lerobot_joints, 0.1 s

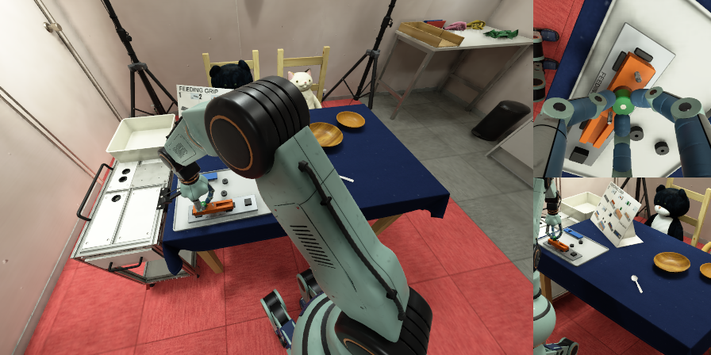R joints -22 32 91 -5 47 42, 482 204 75, 0 0 -100, 96 -30 0, 19, tips 0 -16 146, 16 9 146, -15 9 146. Torso joints 164. Camera 47 173 678, 55 -31 -78, -48 -87 0
{"j1.pos": -22.0, "j2.pos": 31.5, "j3.pos": 90.9, "j4.pos": -5.3, "j5.pos": 47.3, "j6.pos": 42.4, "grip.pos": 13, "thumb_x.pos": 0.0, "thumb_y.pos": -16.3, "thumb_z.pos": 146.3, "index_x.pos": 15.8, "index_y.pos": 9.2, "index_z.pos": 146.0, "middle_x.pos": -15.5, "middle_y.pos": 8.9, "middle_z.pos": 146.3, "t1.pos": 164.0}

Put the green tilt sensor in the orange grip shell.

{"j1.pos": -21.5, "j2.pos": 31.3, "j3.pos": 92.0, "j4.pos": -4.4, "j5.pos": 45.5, "j6.pos": 41.4, "grip.pos": 3, "thumb_x.pos": 0.0, "thumb_y.pos": -7.3, "thumb_z.pos": 142.2, "index_x.pos": 5.7, "index_y.pos": 3.6, "index_z.pos": 141.0, "middle_x.pos": -4.4, "middle_y.pos": 1.8, "middle_z.pos": 140.2, "t1.pos": 164.0}
